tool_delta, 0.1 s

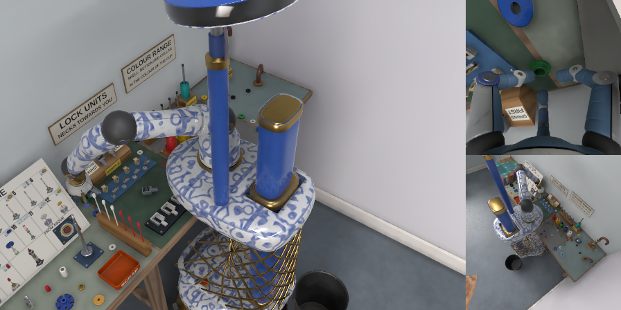R -563 1347 1090, -16 94 30, -98 -17 3, 36, tips 0 -23 137, 26 15 132, -21 12 135. Base. Camera 1376, 0 72 69, 100 0 0

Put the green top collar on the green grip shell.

R499500498504506502511t500493496i502501500m495503499 B500500500
